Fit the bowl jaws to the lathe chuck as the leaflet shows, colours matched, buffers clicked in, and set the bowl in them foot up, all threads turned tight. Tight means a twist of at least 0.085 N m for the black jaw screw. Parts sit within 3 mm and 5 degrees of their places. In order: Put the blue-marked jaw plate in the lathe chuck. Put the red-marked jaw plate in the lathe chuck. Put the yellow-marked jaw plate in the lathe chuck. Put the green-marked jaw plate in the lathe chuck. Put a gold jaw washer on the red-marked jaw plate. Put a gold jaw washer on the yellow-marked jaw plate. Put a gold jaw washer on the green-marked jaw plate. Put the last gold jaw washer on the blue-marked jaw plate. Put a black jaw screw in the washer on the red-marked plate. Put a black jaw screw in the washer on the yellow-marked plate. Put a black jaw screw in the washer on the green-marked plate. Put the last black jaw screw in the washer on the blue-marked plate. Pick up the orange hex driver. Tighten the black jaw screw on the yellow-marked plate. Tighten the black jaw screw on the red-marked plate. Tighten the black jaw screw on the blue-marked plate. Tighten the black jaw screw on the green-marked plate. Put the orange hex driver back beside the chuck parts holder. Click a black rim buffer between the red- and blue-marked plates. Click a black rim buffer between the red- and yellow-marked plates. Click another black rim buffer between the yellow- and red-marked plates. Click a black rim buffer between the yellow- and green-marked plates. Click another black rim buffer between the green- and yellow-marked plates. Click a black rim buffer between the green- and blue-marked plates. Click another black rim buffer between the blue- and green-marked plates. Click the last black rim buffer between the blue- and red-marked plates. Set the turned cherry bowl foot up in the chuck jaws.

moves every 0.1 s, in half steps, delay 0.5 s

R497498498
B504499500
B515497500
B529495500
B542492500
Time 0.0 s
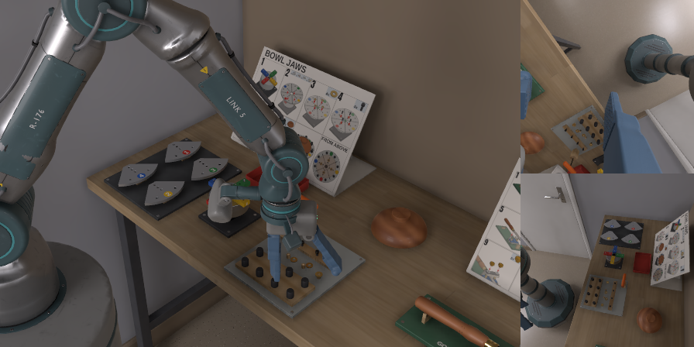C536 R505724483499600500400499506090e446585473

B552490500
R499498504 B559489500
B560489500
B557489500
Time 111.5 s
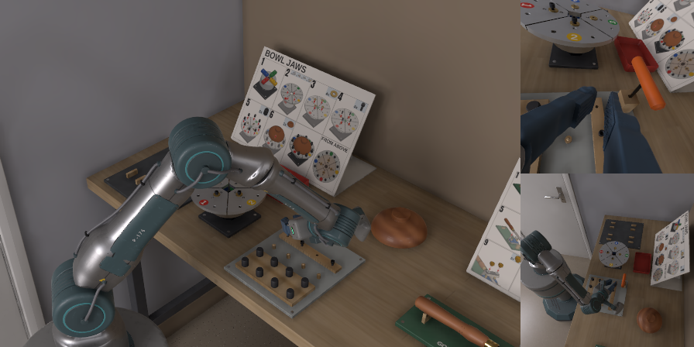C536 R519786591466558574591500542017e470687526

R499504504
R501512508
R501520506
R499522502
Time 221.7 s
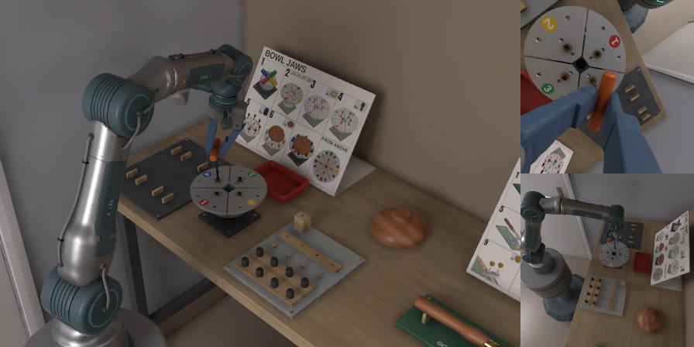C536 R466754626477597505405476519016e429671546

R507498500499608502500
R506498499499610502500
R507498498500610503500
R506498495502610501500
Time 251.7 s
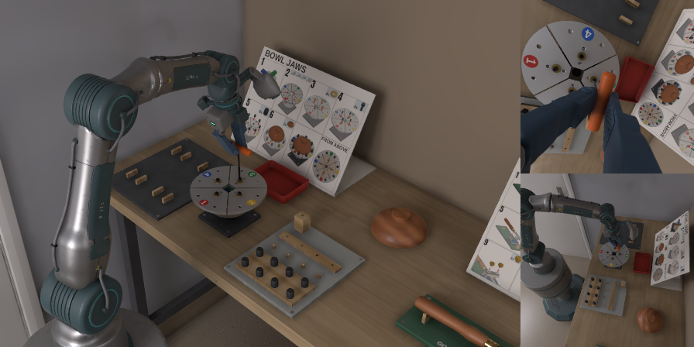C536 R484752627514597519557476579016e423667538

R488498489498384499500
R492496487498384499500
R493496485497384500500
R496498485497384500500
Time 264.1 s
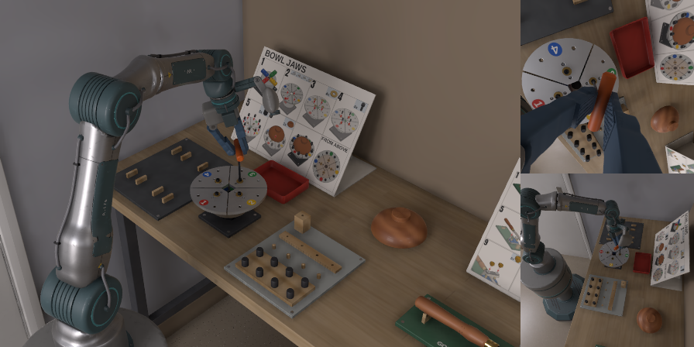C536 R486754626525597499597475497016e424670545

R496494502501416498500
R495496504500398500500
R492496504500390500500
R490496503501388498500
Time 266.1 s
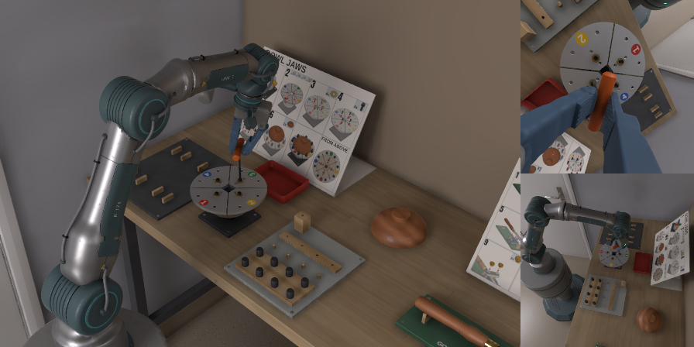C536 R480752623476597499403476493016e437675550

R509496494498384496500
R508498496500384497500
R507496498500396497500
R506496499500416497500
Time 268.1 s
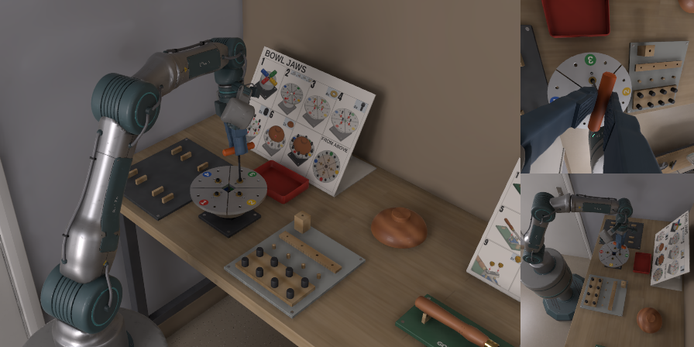C536 R484753623511597477541475413016e431676556

R487500498502610501500
R488500499502610501500
R489500502500610500500
R489500505500610500500
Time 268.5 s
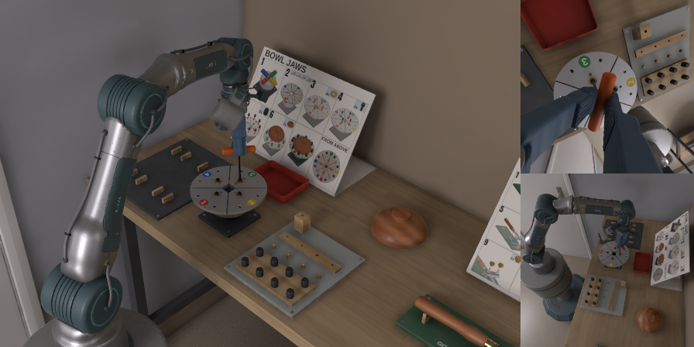C536 R483754623499597475496475403016e434679558

R491500506500610500500
R494498505500610500500
R495498506499610502500
R498498506499610502500
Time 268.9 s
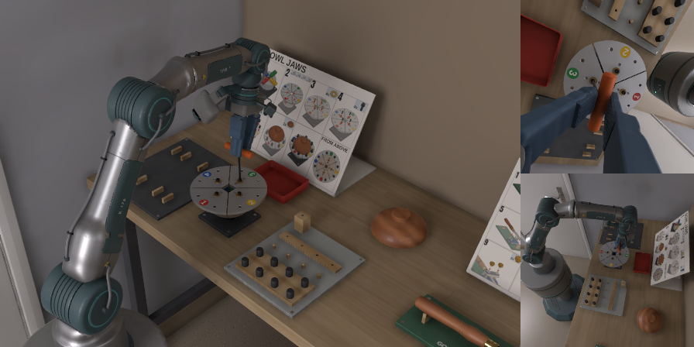C536 R481754623483597482434476429016e437680557

R498498506499610502500
R501498506500610500500
R502498504499610502500
R505498504499610502500
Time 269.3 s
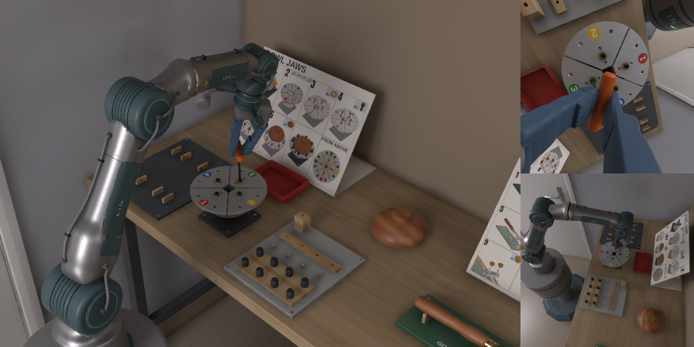C536 R480754625476597503403475509016e437676550

R506498502499610502500
R506498499499610502500
R506498499499610502500
R507498498499610502500
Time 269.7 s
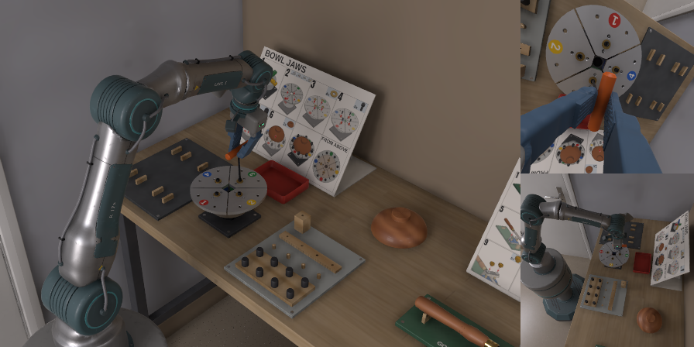C536 R481754627485597520440475576016e431671542

R506498495500608503500
R505498494500608503500
R504498491500610503500
R504498491500610503500
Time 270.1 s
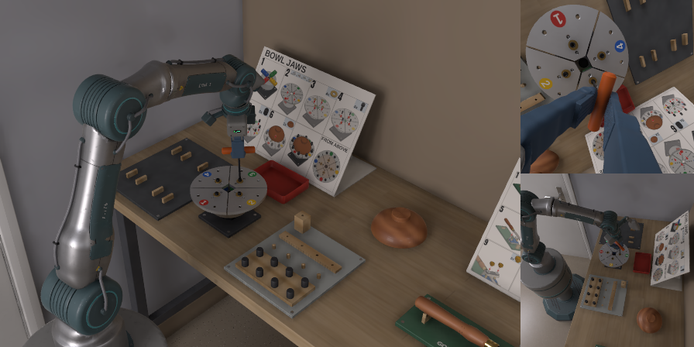C536 R483754628504597524515475596016e425668538

R503498490502610501500
R500498490502600501500
R499498492500582500500
R498498493500554500500
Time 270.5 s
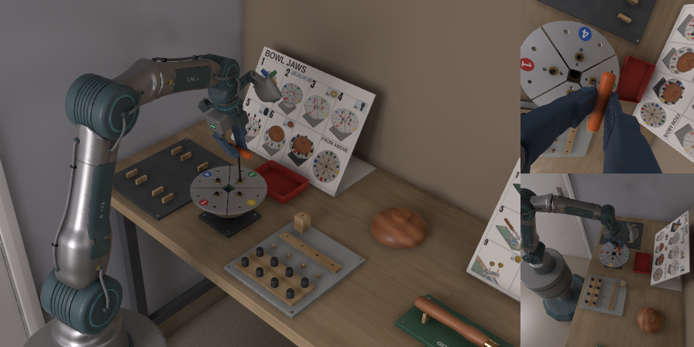C536 R485754627520597514580476555016e423668540

R496498495500526500500
hold
R497498498
hold
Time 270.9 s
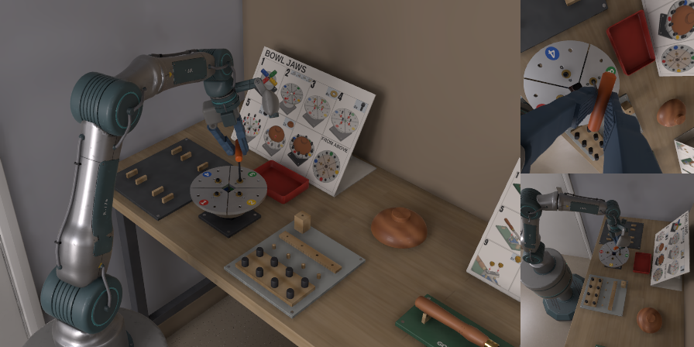C536 R486754626524597498597476491016e425670546

R497498498500494500500
R497498500500478500500
R497492500500476500500
R498480499
R501474496500486500500
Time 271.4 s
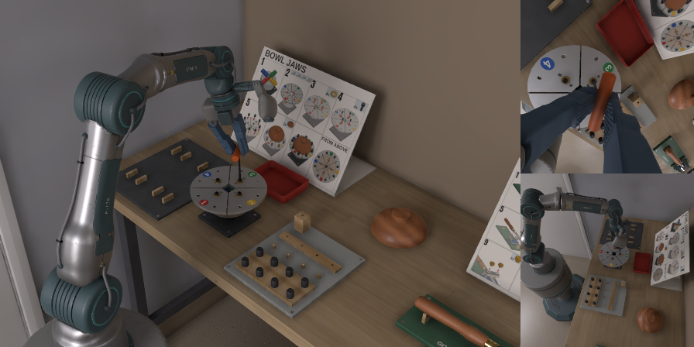C536 R486754625524597495595476481016e425671547

R506476492500470500500
R514486488500448500500
R520492483500428500500
R523498479501416498500
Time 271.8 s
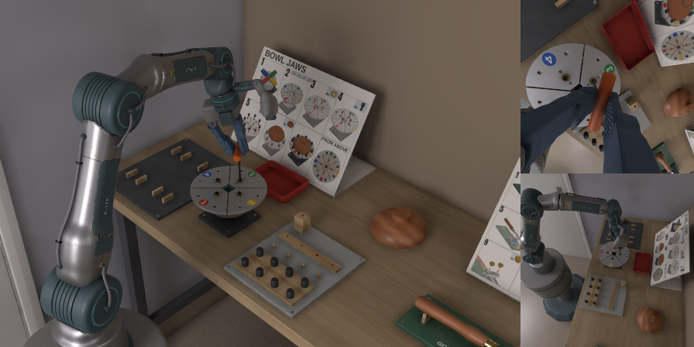C536 R486754626524597498597476492016e424670545

R524500478501410498500
R525502479501408498500
R525504479501408498500
R525506479501408498500
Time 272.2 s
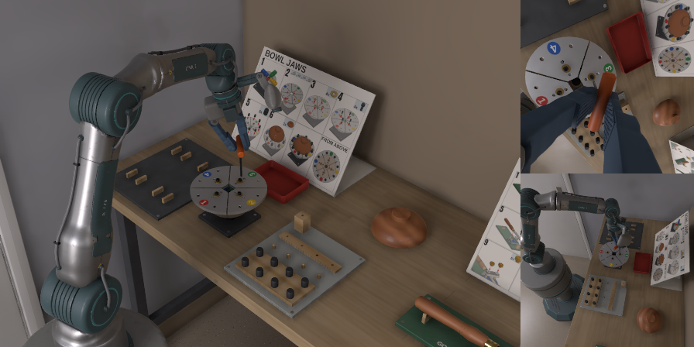C536 R487750624524597503596476513016e424669542

R525506479498408499500
R525506479498408499500
R525506479500408500500
R525508479500408500500
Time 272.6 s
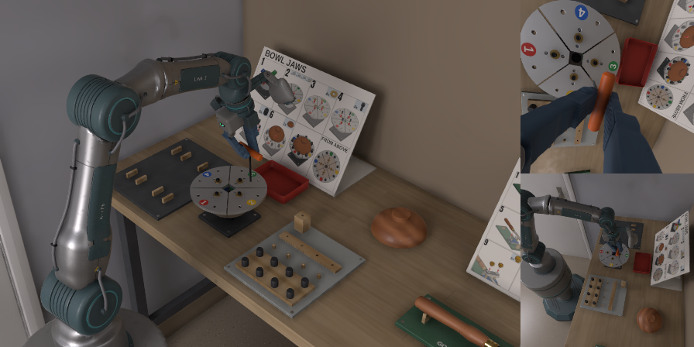C536 R493751620515597519562476574016e426667535

R527508480500408500500
R527510480498408499500
R525510479498408499500
R525510479500408500500
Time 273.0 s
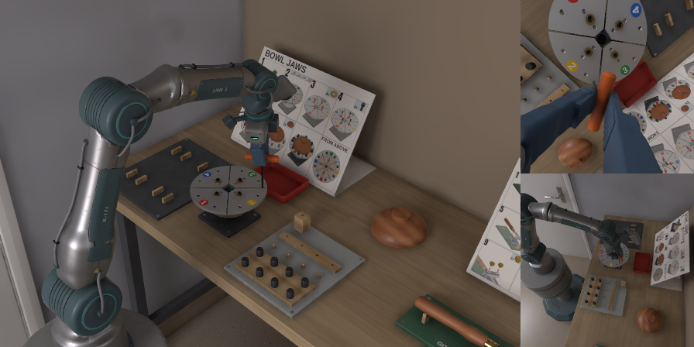C536 R499753616500597524502476597016e433669536

R527510480500408500500
R527512480498408499500
R524512480498406499500
R524512480498406499500
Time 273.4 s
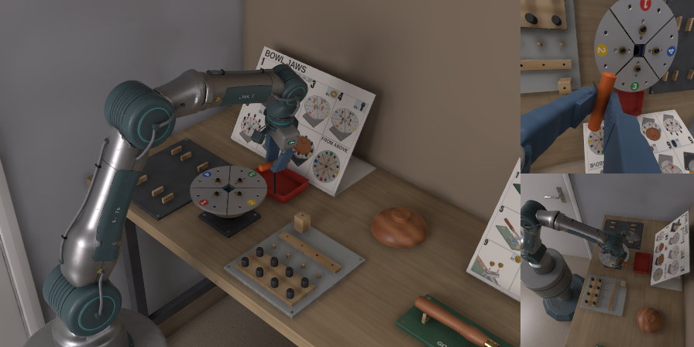C536 R505755612485597519440476576016e444675541

R526514482498408499500
R526514482498412499500
R523514482498416499500
R519514484498430499500
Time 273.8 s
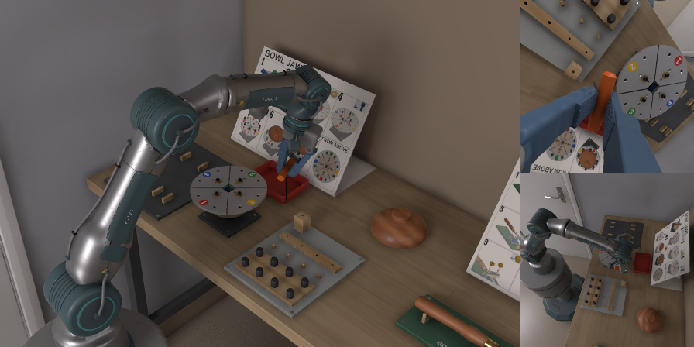C536 R511758609477597508408475529016e451680546

R511512488498450499500
R506508492500470500500
hold
hold
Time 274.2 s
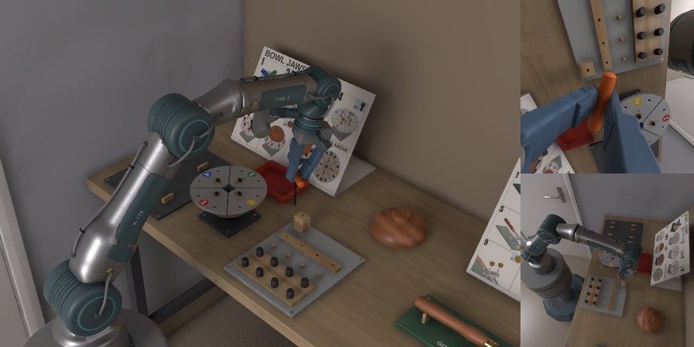C536 R517761605477597492410475464016e457687552

R498498499500500497500
hold
hold
R501500496
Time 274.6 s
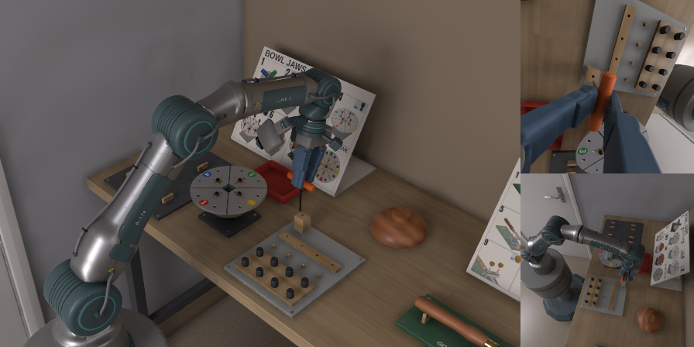C536 R520764603482597483431475432016e459689554

R505508494500498500500
R506514492
R501516496
R497518498
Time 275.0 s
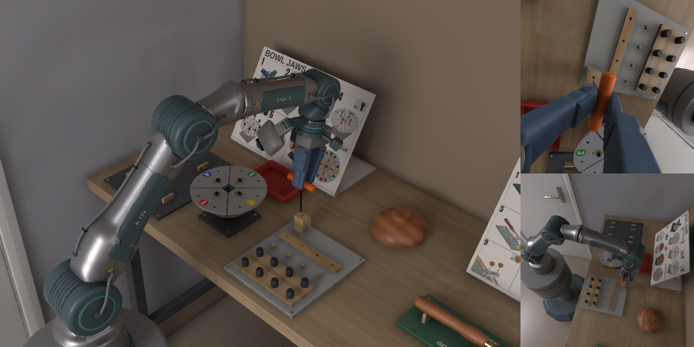C536 R520765603483597483431476432016e458689554

R497524498
R498528499
R498528499
R498528499
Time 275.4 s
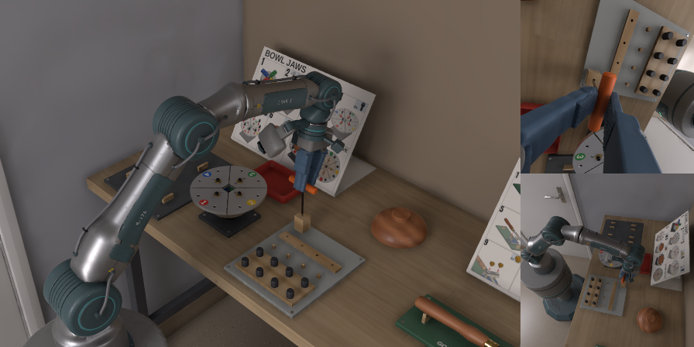C536 R522767602483597482432475431016e459690554

R497526498
R497518498
hold
hold
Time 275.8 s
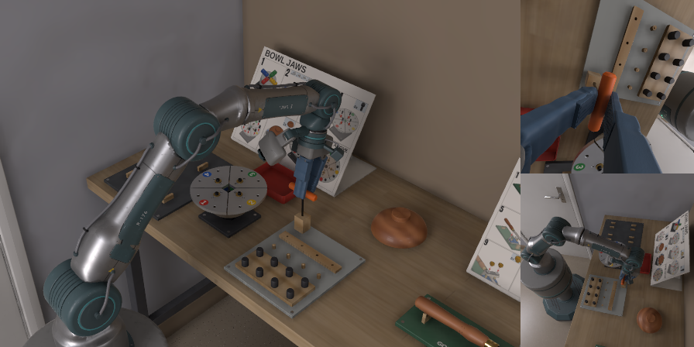C536 R521772602483597482432475431016e460690554

R498496499500500500510
hold
hold
hold
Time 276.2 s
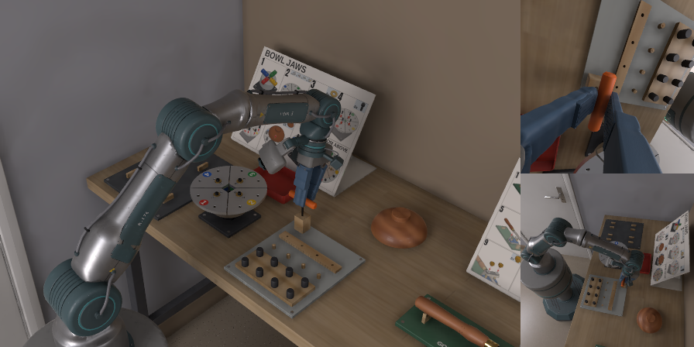C536 R521778602483597482432475431016e460691555

hold
hold
R497472498
R495448496
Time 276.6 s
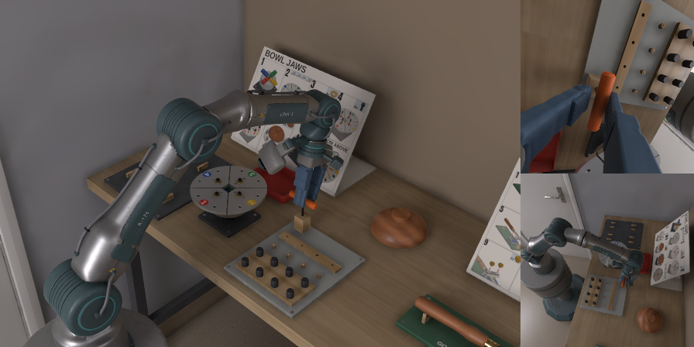C536 R521778602483597482432475431026e461691555

R488452489501500498500
R478476479502500497500
R464496464506500495500
R449506451509502491500
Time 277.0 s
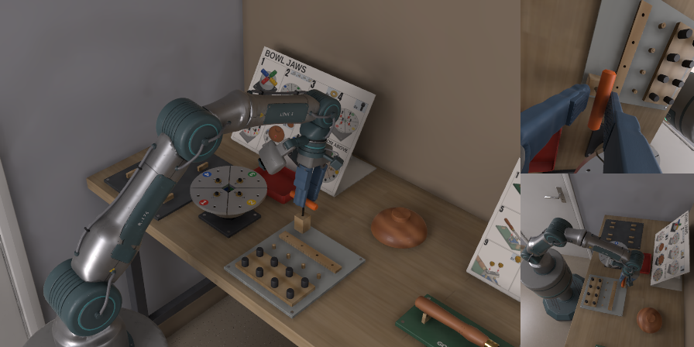C536 R521776602483597482432475431026e460691555

R439518438511502488500
R434528435514502488500
R434538435513502489500
R436544439510500490500
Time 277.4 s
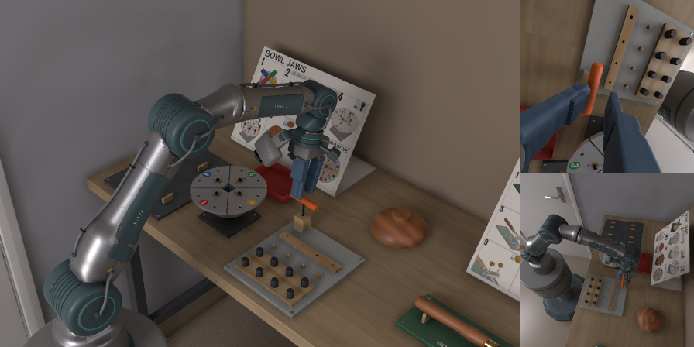C536 R519770599485597484431478431026e457687552

R443548446509500491500
R453548453509500491500
R469542468
R483532483501502498500
